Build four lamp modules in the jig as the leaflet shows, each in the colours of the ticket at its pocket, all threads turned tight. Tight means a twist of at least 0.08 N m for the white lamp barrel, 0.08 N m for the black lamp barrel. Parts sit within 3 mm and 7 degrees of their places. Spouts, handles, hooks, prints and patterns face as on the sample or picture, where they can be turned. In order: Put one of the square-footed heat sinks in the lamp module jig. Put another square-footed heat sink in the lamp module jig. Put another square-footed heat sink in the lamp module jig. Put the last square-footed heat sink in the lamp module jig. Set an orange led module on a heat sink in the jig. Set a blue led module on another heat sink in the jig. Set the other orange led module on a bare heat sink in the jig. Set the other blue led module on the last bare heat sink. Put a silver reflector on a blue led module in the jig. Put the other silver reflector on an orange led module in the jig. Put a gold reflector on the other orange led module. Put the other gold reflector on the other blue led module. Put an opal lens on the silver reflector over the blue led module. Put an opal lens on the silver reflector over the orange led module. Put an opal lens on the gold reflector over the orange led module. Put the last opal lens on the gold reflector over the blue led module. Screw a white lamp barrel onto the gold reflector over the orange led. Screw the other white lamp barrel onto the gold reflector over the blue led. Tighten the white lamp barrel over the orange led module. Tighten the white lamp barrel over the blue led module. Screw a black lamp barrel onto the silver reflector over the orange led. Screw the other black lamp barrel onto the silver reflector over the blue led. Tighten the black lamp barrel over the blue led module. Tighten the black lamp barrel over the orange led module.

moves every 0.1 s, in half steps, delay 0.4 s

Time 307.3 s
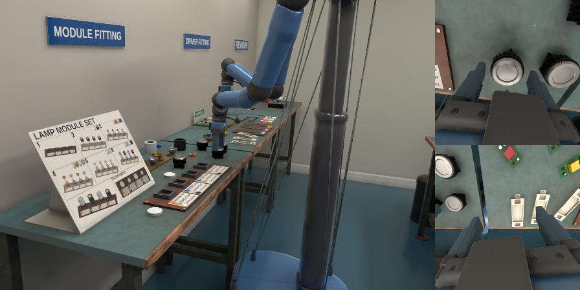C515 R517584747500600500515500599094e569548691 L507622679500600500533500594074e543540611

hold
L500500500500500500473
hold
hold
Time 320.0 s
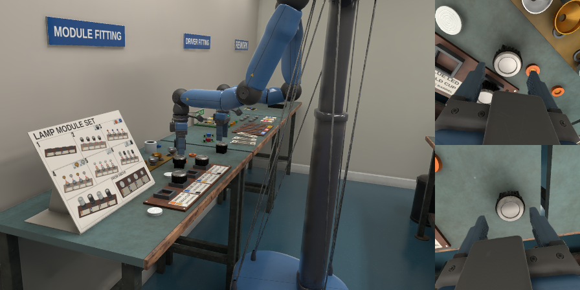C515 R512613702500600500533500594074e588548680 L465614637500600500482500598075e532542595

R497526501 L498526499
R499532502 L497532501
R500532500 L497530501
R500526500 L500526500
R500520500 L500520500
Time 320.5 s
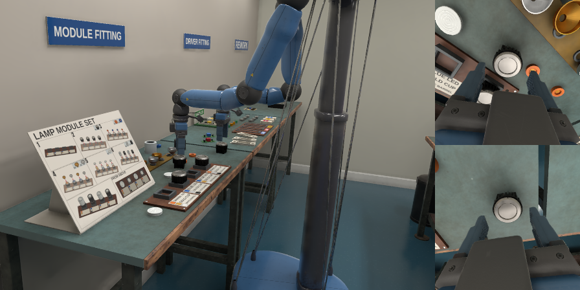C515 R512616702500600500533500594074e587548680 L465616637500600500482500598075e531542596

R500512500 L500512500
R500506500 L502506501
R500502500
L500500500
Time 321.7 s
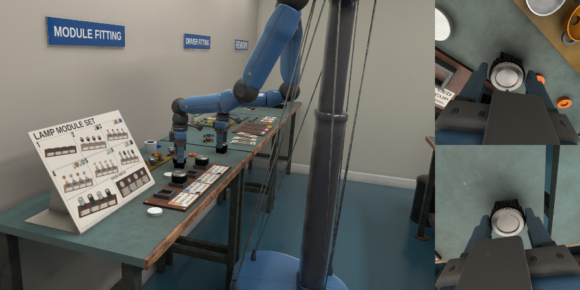C515 R512624703501600500533500594059e586548681 L465624637500600500482500598058e529541597

R500486500 L500486500
R501468498 L500470500
R500448496 L501450498500502500500
R498434487500498500500 L502436489500506500500
R488442461 L500440461499508502500
R478460430500498500500 L498456432500508500500
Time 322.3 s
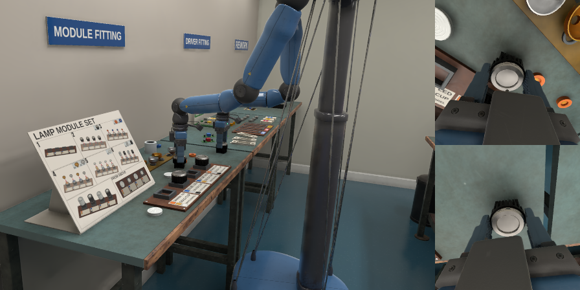C515 R512622703501600500533500594058e587548680 L464622637500600500482500598058e530541596

R470476408 L497474410500508500500
R468486400499498502500 L496484400500508500500
R464490398499496502500 L496490396498510499500
R467490398 L496490396498510499500
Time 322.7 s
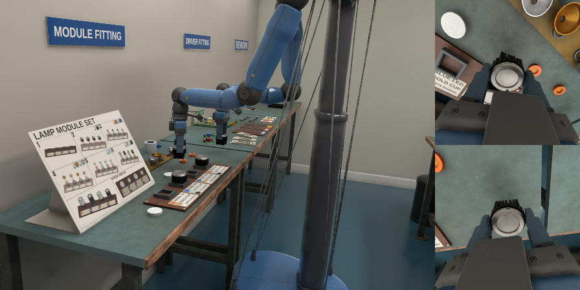C515 R510610697501600500532500595058e588548682 L465610632500600500486500599058e534544591

R467490398498498499500 L496490396498510499500
R467492398498498499500 L496490396499510502500
R465492397497498501500 L496494396499508502500
R465494397499498502500 L496498396498508499500
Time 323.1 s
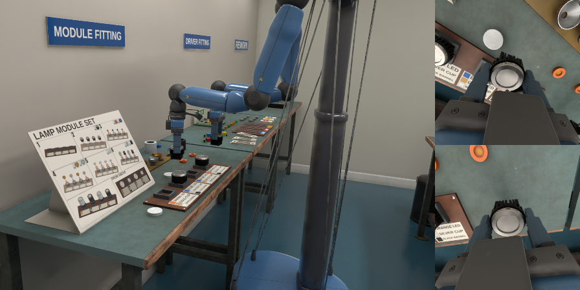C515 R502607675500600501530499595058e581549684 L463606610500600500493500600058e540546583

R465496397500498500500 L496496396498510499500
R465496397498496499500 L496498396499510502500
R465496397 L495506398499508502500
R467498398499498502500 L495514402500508500500
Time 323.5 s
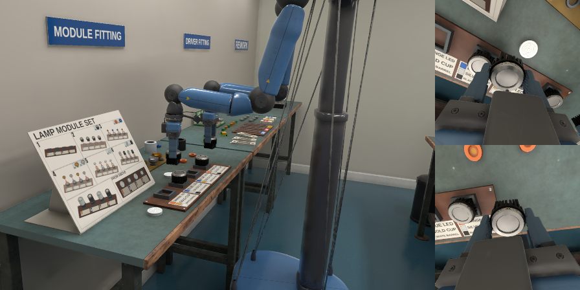C515 R495606653500600500529500596058e568548680 L462605587500600500500500600058e542547578

R468504400499498502500 L495522416498508499500
R467512402 L497528433497506501500
R472520417 L498522455
R478526434500498500500 L499514474500502500500
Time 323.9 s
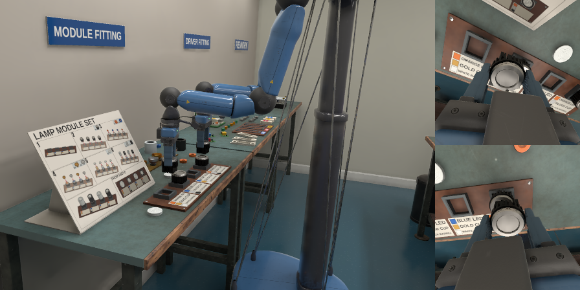C515 R488605630500600500527499596058e555545669 L461606564500600500507500600058e540546573

R486524457
R491514476
R498506492497500501500
R501500498
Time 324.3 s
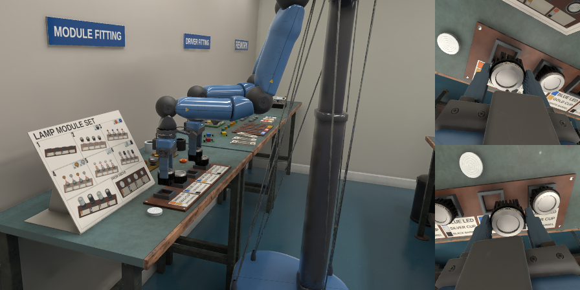C515 R481609610500600501526499597058e543538657 L461612551500600500511500599058e538546571

L502498501
hold
hold
hold
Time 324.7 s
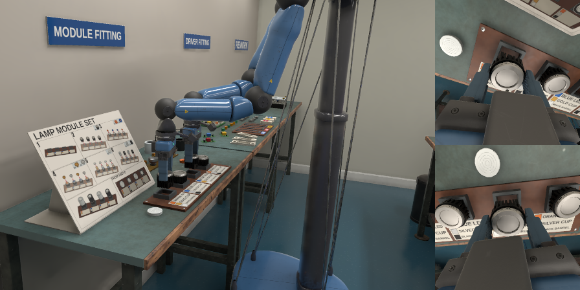C515 R480613605500600500525500597058e541536654 L460612551500600500512500599058e538546571

R499514502 L498512499
R499528502 L498528499
R499534502 L498534499
R500530500 L500532500
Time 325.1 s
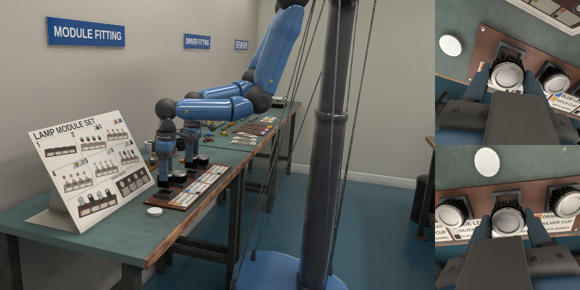C515 R480613605500600500525500597058e541536654 L461613551500600500512500599058e538546571

R500522500 L500522500
R500514500500500500515 L500516500500500500516
L500506500
hold
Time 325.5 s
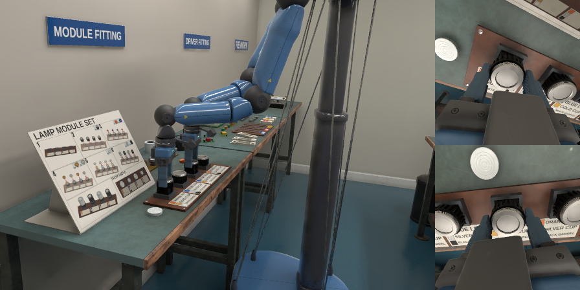C515 R479620606500600500526500597059e538534652 L460619551500600500512500599058e536545570

hold
hold
R502500501
hold
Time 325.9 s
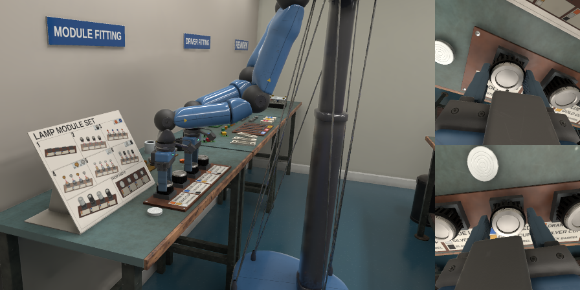C515 R479622606500600500526500597074e537533652 L460622550500600500512500599064e535545570

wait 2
R501486498 L500484500
R500472500 L502468501
R500458507 L508454507
R502450517500502500500 L517448515
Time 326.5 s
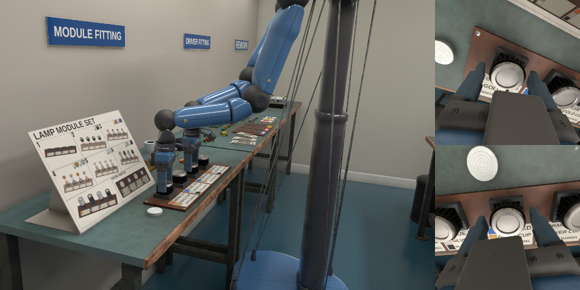C515 R479622606500600500526500597074e537533652 L460622550500600500512500599074e536545570

R500460544 L538458534
R497478572500502500475 L560478551500500500475
R495494592 L566492557
R496504599500504500500 L559498550
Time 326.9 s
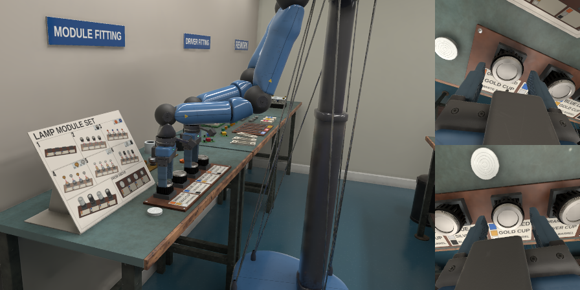C515 R479615606500600500526500597074e541536655 L461614551500600500512500599074e539546571

R496508602 L542502536
R495510601502502501500 L525502521
R495510601503504499500 L511502509
R495512601
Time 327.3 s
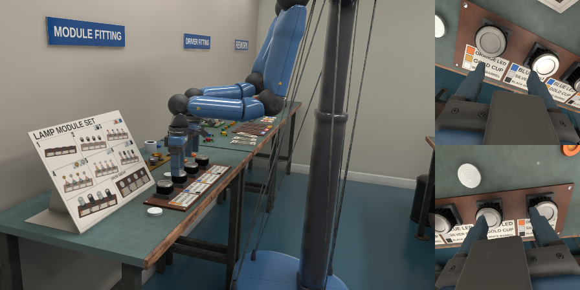C515 R479611623500600499527501596072e547542666 L473610562500600500512500599068e554549575

R496518599502502501500 L500500500
R497524597502502501500
R497528597500504500500
R495530592
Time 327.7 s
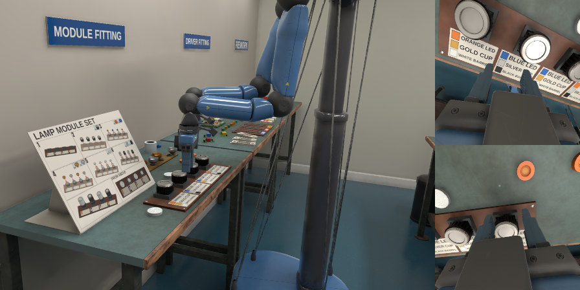C515 R478613645500600500530500595049e552545674 L478610566500600500512500599049e558549576

R497528581502502501500
R498522568
R499516546
R498510527
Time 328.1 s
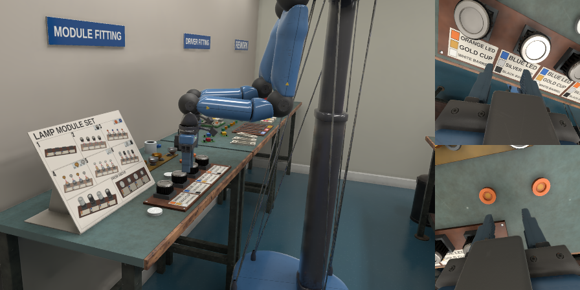C515 R477618667500600499532501595049e554546680 L478610566500600500512500599049e557549576

R500504512
R501500503500502500500
hold
hold
